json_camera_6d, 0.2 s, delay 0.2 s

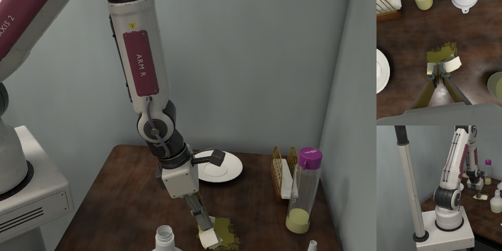R 35 215 829, 34 82 46, 0 49 -87, 1. Camera 617, 0 -87 -49
{"arm": {"position": [0.035, 0.215, 0.829], "rotation": [0.940, -0.299, -0.164, 0.004, 0.492, -0.871], "gripper": 0.001}}

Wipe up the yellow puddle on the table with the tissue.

{"arm": {"position": [0.065, 0.213, 0.832], "rotation": [0.938, -0.306, -0.162, 0.010, 0.492, -0.870], "gripper": 0.000}}
